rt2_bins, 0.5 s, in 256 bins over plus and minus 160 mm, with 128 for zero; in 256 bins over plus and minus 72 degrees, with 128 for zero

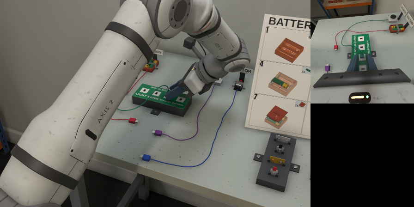R 608 -250 49, 29 65 -70, 92 -40 1, 28. Camera -281 -212 680, 80 1 -60, 0 -100 -1

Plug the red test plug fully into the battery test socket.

0 120 130 157 116 132 128 190
